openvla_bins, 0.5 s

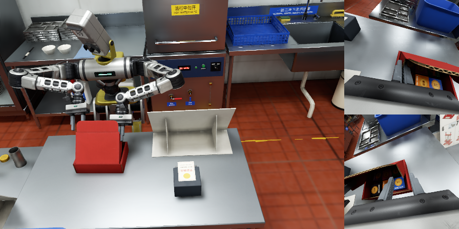R -475 67 1414, 8 97 -23, -99 11 13, 40. L -255 121 1382, 0 96 -29, -100 1 3, 2. Base. Camera 1867, -5 -79 -61

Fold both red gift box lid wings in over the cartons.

107 128 132 170 152 72 93 128 128 128 128 128 128 0 128 128 128
